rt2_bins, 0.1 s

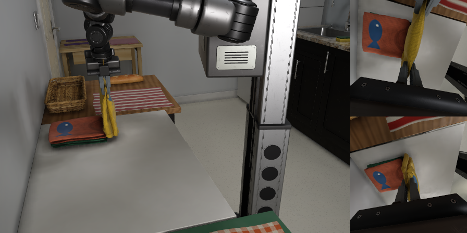R 512 -100 196, -5 15 -99, -96 -27 1, 8. L 477 25 196, 4 -15 -99, -96 -27 0, 8. Base. Camera 224 1140 574, 1 -92 -40, -100 0 -2

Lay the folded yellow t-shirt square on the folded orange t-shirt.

0 135 130 125 128 128 128 242 135 130 125 128 128 128 246 128 128 128
